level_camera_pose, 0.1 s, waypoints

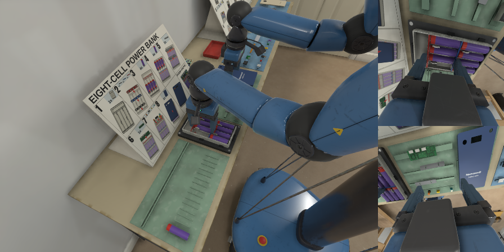R 132 522 643, 0 100 0, 42 0 91, 94. L 10 583 451, 0 100 0, 90 0 -43, 69. Base. Camera 626, -5 79 61, 100 7 0
R533631411500600500542500591094 L503646363500600500590500457069 B500500500

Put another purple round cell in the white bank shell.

L502645363500600500590500457069
